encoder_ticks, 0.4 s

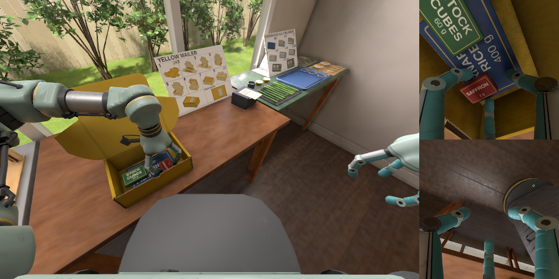R joints 126 89 -97 131 -127 144 48, 271 -419 896, 0 0 -100, -50 86 0, 72, tips 0 -44 146, 38 22 146, -39 22 147. L joints 104 41 -103 124 -113 97 87, 403 168 794, 0 0 -100, 81 58 0, 63, tips 0 40 147, 34 -19 146, -35 -19 147. Torso joints 182. Base. Head 0 46. Camera 104 -1 1219, 69 0 -72, 0 -100 0
3477,3065,947,3544,603,3688,2599,72,0,-44,146,38,22,146,-39,22,147,3229,2517,875,3456,762,3155,3036,63,0,40,147,34,-19,146,-35,-19,147,182,0,0,2048,2048,2572

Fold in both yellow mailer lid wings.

3466,3006,959,3549,670,3635,2535,44,0,-28,146,25,15,146,-25,14,147,3308,2516,903,3434,833,3212,2924,36,0,25,147,21,-13,146,-21,-12,147,182,0,0,2048,2049,2572
